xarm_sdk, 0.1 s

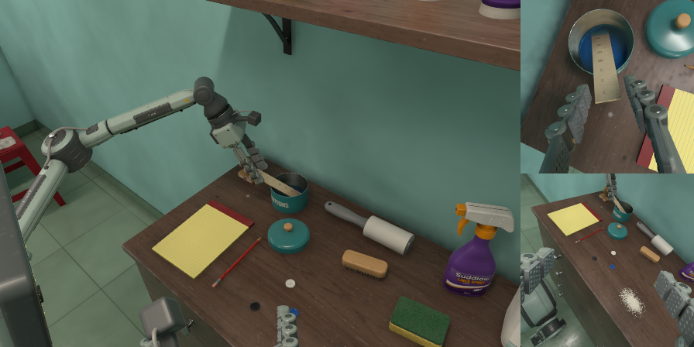R 281 -256 334, 64 56 -53, 69 -72 7, 116. L 698 111 100, 24 -36 -90, -83 -56 0, 44. Camera 147 -477 743, 53 56 -63, 68 -73 -8
right.set_servo_cartesian([280.8, -256.4, 333.9, 172.7, -57.7, 50.0])
right.set_gripper_position(850)
left.set_servo_cartesian([698.1, 110.6, 100.5, -179.9, -25.8, -56.2])
left.set_gripper_position(322)

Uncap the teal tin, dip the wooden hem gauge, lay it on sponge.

left.set_servo_cartesian([698.2, 110.5, 100.5, -180.3, -26.2, -56.0])
left.set_gripper_position(109)
